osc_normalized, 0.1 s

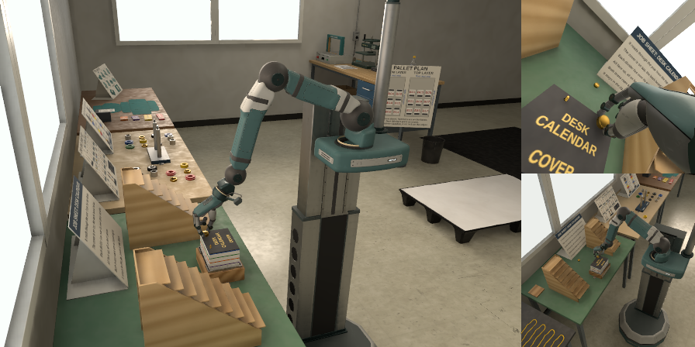R 30 -549 961, 0 0 -100, -8 -100 0, 0, tips 2 36 124, 28 56 125, 7 45 70. Base. Camera 1361 -820 1750, -87 31 -38, 33 94 2

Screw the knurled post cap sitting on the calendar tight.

[0.000, 0.000, 0.000, 0.000, 0.000, 0.000, 0.99, 0.000, 0.000, 0.000, -0.005, -0.002, 0.006, 0.000, 0.000, 0.000, 0.000, 0.000, 0.000]
